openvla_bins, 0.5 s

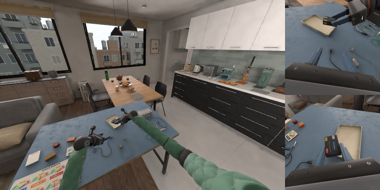R -250 259 937, -79 39 47, 29 -43 85, 45. L -308 338 785, 33 17 93, 92 18 -36, 65. Camera 744, 0 -89 -45

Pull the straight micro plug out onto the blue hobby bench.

109 146 189 129 103 116 80 121 120 108 128 128 128 150
